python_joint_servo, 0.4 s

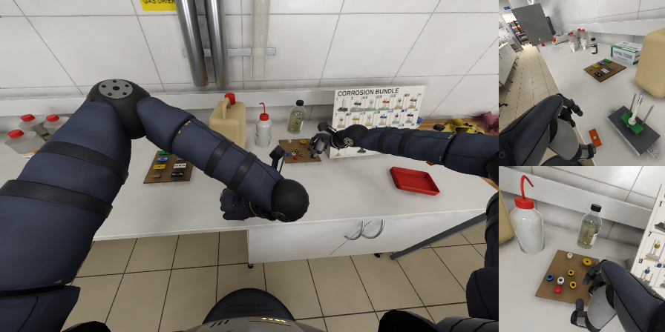R joints 96 50 -121 81 -98 25 -123, 671 -285 62, 6 37 -93, 99 -16 0, 16, tips 17 25 107, 17 68 108, 6 44 74, -10 40 66, -21 39 59. L joints 104 -2 -107 117 -92 111 26, 387 19 135, 39 -5 -92, -14 -99 0, 38, tips 15 -11 124, 15 -83 126, 6 -44 75, -10 -40 66, -22 -39 60. Torso joints 679. Base. Camera 130 -3 560, 68 -2 -73, -3 -100 0
right.servo_j([1.683, 0.875, -2.108, 1.410, -1.704, 0.429, -2.152])
right.gripper.move(0.016)
right.move_thumb(0.017, 0.025, 0.107)
right.move_index(0.017, 0.068, 0.108)
right.move_middle(0.006, 0.044, 0.074)
right.move_ring(-0.010, 0.040, 0.066)
right.move_little(-0.021, 0.039, 0.059)
left.servo_j([1.808, -0.029, -1.869, 2.048, -1.610, 1.932, 0.447])
left.gripper.move(0.038)
left.move_thumb(0.015, -0.011, 0.124)
left.move_index(0.015, -0.083, 0.126)
left.move_middle(0.006, -0.044, 0.075)
left.move_ring(-0.010, -0.040, 0.066)
left.move_little(-0.022, -0.039, 0.060)
torso.move(0.679)
base.move(0.000, 0.000, 0.000)

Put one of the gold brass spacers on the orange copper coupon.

right.servo_j([1.580, 0.792, -2.068, 1.233, -1.565, 0.384, -2.316])
right.move_thumb(0.018, 0.025, 0.107)
left.servo_j([1.659, -0.026, -2.019, 2.035, -1.786, 1.872, 0.495])
left.move_little(-0.021, -0.039, 0.060)
torso.move(0.680)
